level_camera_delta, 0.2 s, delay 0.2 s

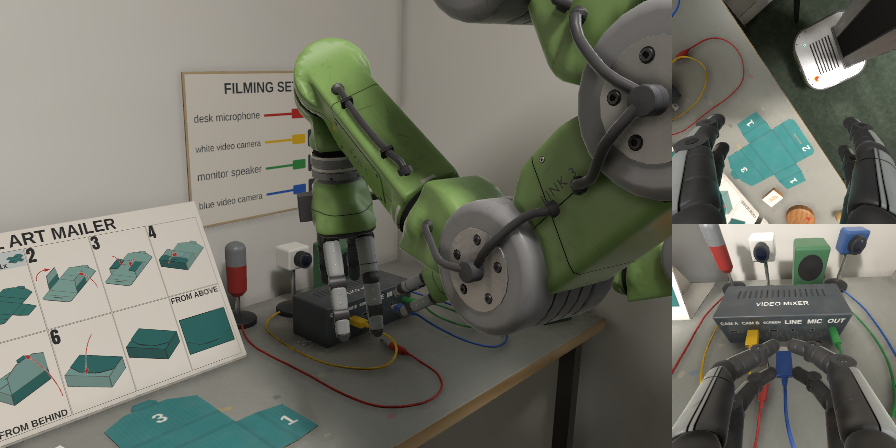R 130 416 1095, -56 57 60, 73 0 69, 7, tips 19 -12 147, 18 12 147, -18 17 148, -18 -17 148. L 14 267 710, 8 99 10, 13 9 -99, 126, tips 18 74 147, 18 -74 147, -18 -74 147, -18 74 147. Base. Camera 507, 0 24 97, 100 0 0

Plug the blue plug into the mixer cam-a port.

R423503467502499502501t500501500i500500500m500488496r500512496 L499500501 B500500500
